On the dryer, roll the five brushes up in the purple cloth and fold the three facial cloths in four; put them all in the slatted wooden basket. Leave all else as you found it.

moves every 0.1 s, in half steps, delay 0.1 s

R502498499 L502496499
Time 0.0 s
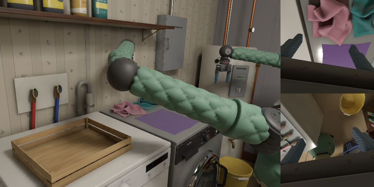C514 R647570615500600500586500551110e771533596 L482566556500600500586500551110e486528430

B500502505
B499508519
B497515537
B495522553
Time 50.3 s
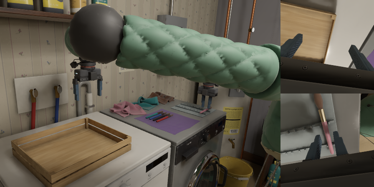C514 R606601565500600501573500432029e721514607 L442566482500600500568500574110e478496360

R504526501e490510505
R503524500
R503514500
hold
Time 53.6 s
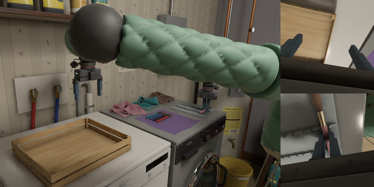C514 R606605565500600499574500432011e721515607 L442566482500600500568500574110e478496360

R501470499
R500474497
R497478494
R486484489
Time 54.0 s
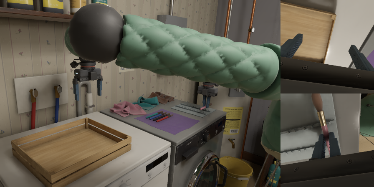C514 R606599564500600499574500432011e721513607 L442566482500600500568500574110e478496360

R471486481
R450488469501502501500e417488512
R431490457e393484514
R415492450e373486512
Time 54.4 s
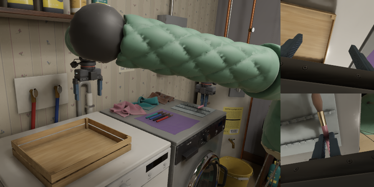C514 R598597560500600500573500432011e708511609 L442566482500600500568500574110e478496360

R406492445
R406494445
R411494446
R412498447e377500491
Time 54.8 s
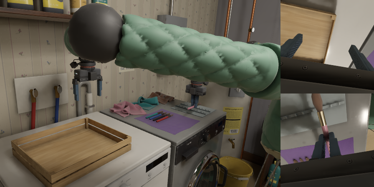C514 R579596549500600500573500432011e682510610 L442566482500600500568500573110e478496360

R412500447500502500500e376500485
R408504446e372506478
R406508445e378512475
R411514446e386516472
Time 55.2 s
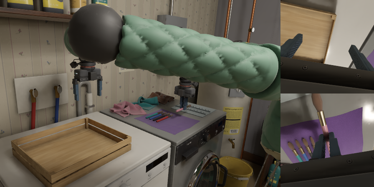C514 R560597538500600500572500431011e658509606 L442566482500600500568500574110e478496360

R421514453e400518472
R441516464e420520474
R458514474
R481516485
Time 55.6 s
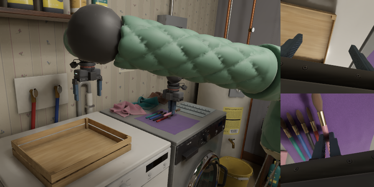C514 R545601529501600500572500431011e642512601 L442566482500600500568500574110e478496360

R494516492
R500518497
R499518499
R499516499
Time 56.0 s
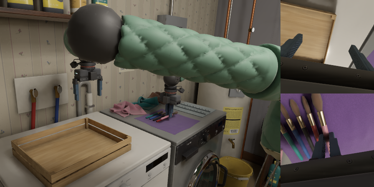C514 R543605528500600500572500431011e639514601 L442566482500600500568500574110e478496360

R501512499
R504508498
R504506498
R503504500
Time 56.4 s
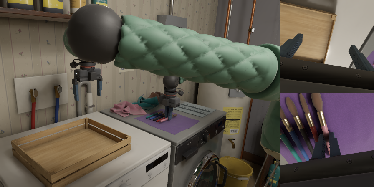C514 R542608527500600500572500431011e639516600 L442566482500600500568500574110e478496360

R503502500
R503500500
hold
hold
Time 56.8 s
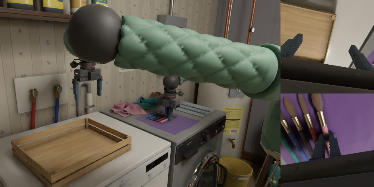C514 R542609527500600500573500431011e639516600 L442566482500600500568500574110e478496360

hold
hold
hold
R504498501
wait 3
R503496500500500500506
hold
